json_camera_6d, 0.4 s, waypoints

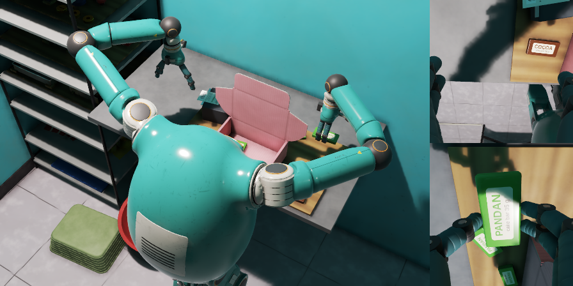R 399 -35 1896, -1 67 74, -47 65 -59, 41, tips 0 -29 145, 12 28 147, -12 29 147. L -146 -236 1938, 1 66 75, 85 38 -35, 126, tips 0 75 145, 12 -74 147, -12 -74 147. Base. Camera 2354, 0 -66 -75
{"right": {"position": [0.399, -0.035, 1.896], "rotation": [0.883, 0.351, -0.311, -0.469, 0.653, -0.595], "gripper": 0.041, "thumb": [0.000, -0.029, 0.145], "index": [0.012, 0.028, 0.147], "middle": [-0.012, 0.029, 0.147]}, "left": {"position": [-0.146, -0.236, 1.938], "rotation": [0.519, -0.647, 0.558, 0.854, 0.384, -0.350], "gripper": 0.126, "thumb": [0.000, 0.075, 0.145], "index": [0.012, -0.074, 0.147], "middle": [-0.012, -0.074, 0.147]}, "base": [0.000, 0.000, 0.000]}

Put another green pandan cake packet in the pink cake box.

{"right": {"position": [0.300, 0.047, 1.827], "rotation": [0.870, 0.369, -0.329, -0.494, 0.640, -0.588], "gripper": 0.026, "thumb": [0.000, -0.023, 0.144], "index": [0.012, 0.023, 0.146], "middle": [-0.012, 0.024, 0.146]}, "left": {"position": [-0.146, -0.236, 1.938], "rotation": [0.519, -0.648, 0.557, 0.854, 0.385, -0.349], "gripper": 0.126, "thumb": [0.000, 0.075, 0.145], "index": [0.012, -0.074, 0.147], "middle": [-0.012, -0.074, 0.147]}, "base": [0.000, 0.000, 0.000]}
